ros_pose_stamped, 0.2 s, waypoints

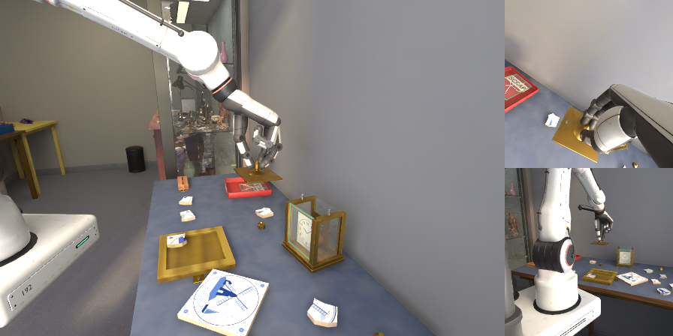R 611 244 206, 0 1 -100, 95 32 1, 8, tips 21 51 176, 34 80 178, 9 81 178, -14 61 79, -31 59 72. Base. Camera 627 -439 398, -4 95 -30, 100 4 -1
pose: {position: {x: 0.6113, y: 0.2441, z: 0.2059}, orientation: {x: -0.585, y: -0.811, z: -0.005, w: 0.001}}
gripper: {position: 0.0079}
thumb: {thumb_x: 0.0208, thumb_y: 0.0514, thumb_z: 0.1762}
index: {index_x: 0.0338, index_y: 0.0798, index_z: 0.1780}
middle: {middle_x: 0.0091, middle_y: 0.0815, middle_z: 0.1782}
ring: {ring_x: -0.0142, ring_y: 0.0615, ring_z: 0.0791}
little: {little_x: -0.0311, little_y: 0.0592, little_z: 0.0721}
base: {forward: 0.0000, left: 0.0000, turn_left: 0.000}

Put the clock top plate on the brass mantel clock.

pose: {position: {x: 0.6997, y: 0.1656, z: 0.2069}, orientation: {x: -0.541, y: -0.841, z: -0.014, w: -0.003}}
gripper: {position: 0.0000}
thumb: {thumb_x: 0.0228, thumb_y: 0.0649, thumb_z: 0.1722}
index: {index_x: 0.0323, index_y: 0.0734, index_z: 0.1756}
middle: {middle_x: 0.0084, middle_y: 0.0743, middle_z: 0.1746}
ring: {ring_x: -0.0146, ring_y: 0.0612, ring_z: 0.0790}
little: {little_x: -0.0304, little_y: 0.0590, little_z: 0.0726}
base: {forward: -0.0006, left: 0.0002, turn_left: 0.000}
